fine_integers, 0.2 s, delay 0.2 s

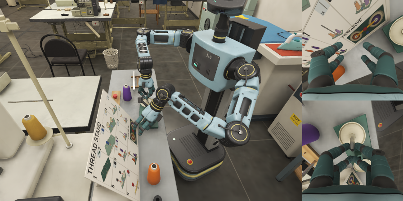R 409 -108 97, -1 1 -100, -74 68 1, 7, tips 18 -12 130, 19 11 131, -19 6 130, -19 -5 130. L 542 141 131, 47 -10 -88, -79 -49 -37, 46, tips 19 31 131, 19 -31 131, -19 -31 131, -19 31 131. Base. Camera 725 631 754, -32 -68 -66, -91 42 1
40855,-10804,9731,12609,-28719,-122,729,1827,-1224,13002,1857,1125,13084,-1857,580,12978,-1857,-484,12993,54194,14095,13096,-24871,14870,-6923,4582,1892,3106,13121,1857,-3096,13122,-1857,-3107,13108,-1857,3089,13097,0,0,0

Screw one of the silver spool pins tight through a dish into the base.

41478,-12641,9772,-3169,-31244,-62,0,1848,-151,12509,1857,-855,12125,-1857,-1031,12043,-1857,1142,12051,54200,14101,13081,-24859,14869,-6906,4578,1892,3128,13123,1857,-3069,13084,-1857,-3059,13103,-1857,3076,13105,-7,0,0
